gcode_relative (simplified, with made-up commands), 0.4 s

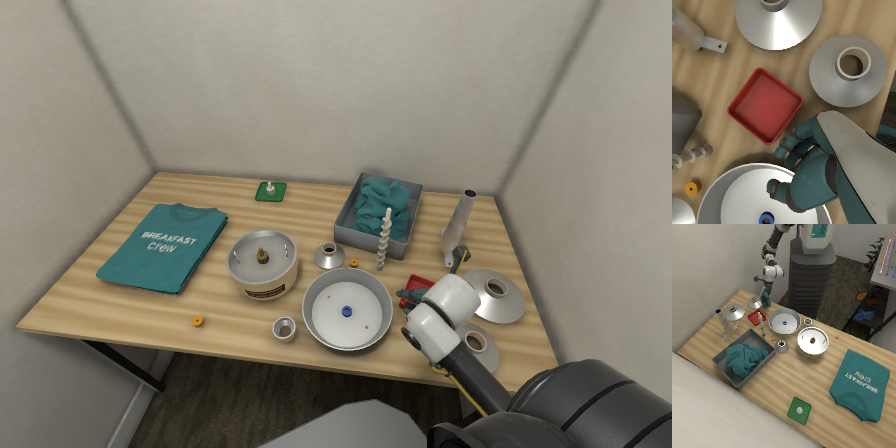R 332 -334 118, 73 28 -63, -36 -63 -69, 23, tips 15 27 125, 21 68 126, 4 62 124, -12 63 121, -28 66 109. Base. Head -23 46. Camera 64 -36 750, 64 -27 -72, -39 -92 0

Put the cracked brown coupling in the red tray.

G91 G1 X0.0 Y0.0 Z0.0 A0.0 B0.0 C0.0 S71.8
M100 (thumb) -0.1 -32.9 -3.0
M100 (index) -3.5 29.3 -3.7
M100 (middle) 1.3 -13.7 -41.6
M100 (ring) 2.2 -19.3 -48.0
M100 (little) 6.1 -26.2 -47.3
